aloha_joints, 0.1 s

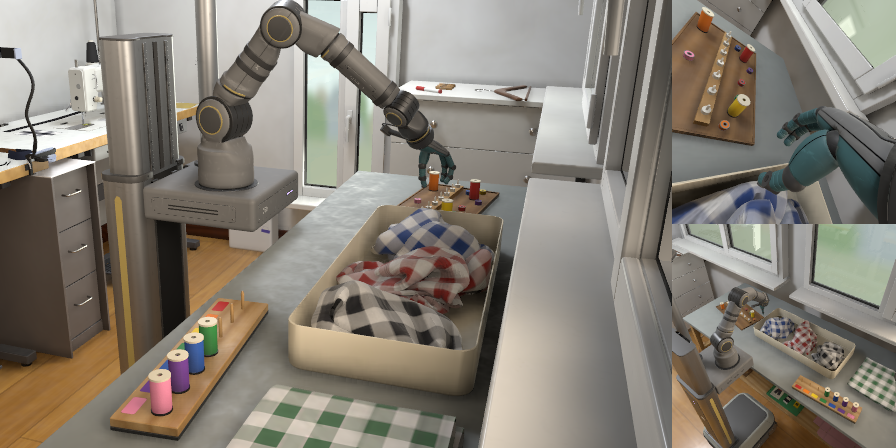R joints 11 29 23 104 40 22 -74, 531 154 151, 4 4 -100, 69 72 6, 47, tips 13 9 105, 21 69 105, 6 69 105. Torso joints 553. Base. Camera 774 -1443 580, -28 91 -32, 95 30 2
[0.185, 0.505, 0.396, 1.814, 0.705, 0.384, -1.296, 0.58, 0.013, 0.009, 0.105, 0.021, 0.069, 0.105, 0.006, 0.069, 0.105, 0.553, 0.000, 0.000, 0.000]

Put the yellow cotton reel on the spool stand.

[-0.012, 0.629, 0.351, 1.628, 0.593, 0.428, -1.192, 0.58, 0.013, 0.010, 0.105, 0.020, 0.069, 0.105, 0.006, 0.069, 0.105, 0.553, 0.000, 0.000, 0.000]
